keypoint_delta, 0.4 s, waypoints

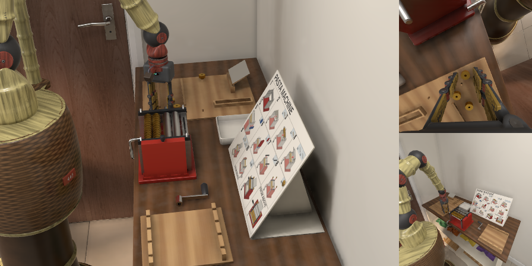R -173 988 1759, -1 100 0, -95 -1 30, 40. Base. Camera 1026, -2 52 85, 100 5 0

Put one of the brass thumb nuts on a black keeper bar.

R500500500476500508524500493 B500500500
